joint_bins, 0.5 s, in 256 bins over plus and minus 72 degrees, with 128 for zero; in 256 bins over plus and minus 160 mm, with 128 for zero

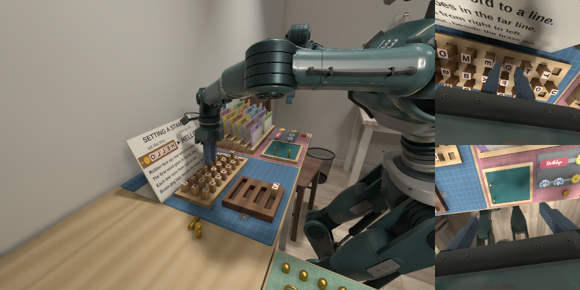R joints 95 39 -77 126 102 -101 88, 331 -118 232, 0 0 -100, 0 -100 0, 110. L joints 92 23 -112 72 -81 71 42, 550 137 54, -1 0 -100, -9 -100 0, 26. Torso joints 381. Base. Camera 281 717 387, 35 -84 -40, -92 -38 -1

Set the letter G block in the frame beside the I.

128 128 128 128 128 128 128 255 126 127 127 127 127 126 128 0 128 128 128 128
